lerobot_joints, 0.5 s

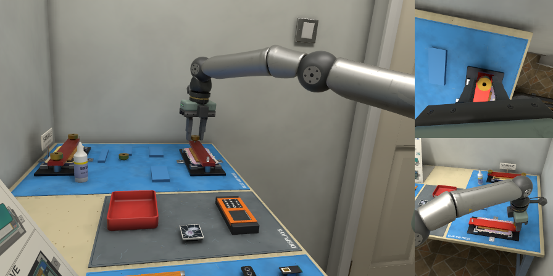R joints 46 72 -11 27 10 77 -156, 533 -568 57, 4 -7 -100, -96 -26 -2, 35. Torso joints 462. Base. Camera 729 413 299, -23 -94 -24, -97 22 6
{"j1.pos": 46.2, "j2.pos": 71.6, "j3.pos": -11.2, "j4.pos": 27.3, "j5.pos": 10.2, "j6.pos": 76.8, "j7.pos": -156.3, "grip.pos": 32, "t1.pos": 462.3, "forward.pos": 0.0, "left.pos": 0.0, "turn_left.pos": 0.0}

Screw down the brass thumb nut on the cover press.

{"j1.pos": 46.8, "j2.pos": 73.3, "j3.pos": -10.8, "j4.pos": 23.8, "j5.pos": 10.4, "j6.pos": 79.5, "j7.pos": -156.3, "grip.pos": 23, "t1.pos": 462.3, "forward.pos": 0.1, "left.pos": 0.0, "turn_left.pos": 0.0}
